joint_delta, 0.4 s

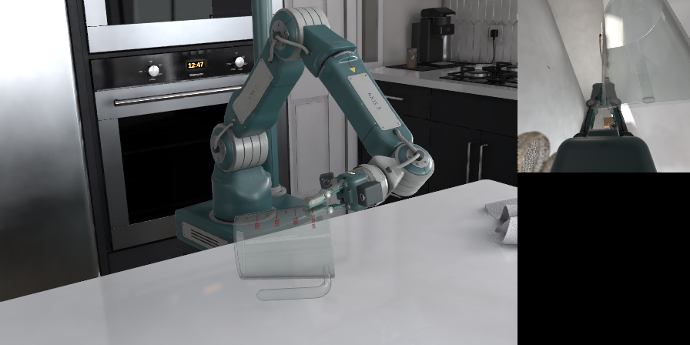R joints 5 37 96 -84 87 46, 531 -247 117, -12 -99 -11, 7 10 -99, 5. Base. Camera 1189 -873 435, -75 60 -28, 63 77 -5

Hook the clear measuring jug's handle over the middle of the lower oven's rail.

R500419494546466450496 B500500500
